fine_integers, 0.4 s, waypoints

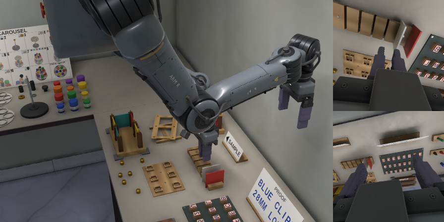R 546 -97 368, 0 0 -100, 0 -100 0, 94. L 358 111 104, 0 0 -100, 11 -99 0, 18. Base. Camera -82 -958 1035, 23 81 -54, 96 -29 -3
54630,-9721,36820,31411,-2,5,9400,35825,11110,10402,31359,1672,40,1780,0,0,0

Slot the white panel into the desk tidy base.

54627,-9714,36822,31419,-3,-4,9400,37761,9149,8571,31416,32,33,1780,-13,-6,0
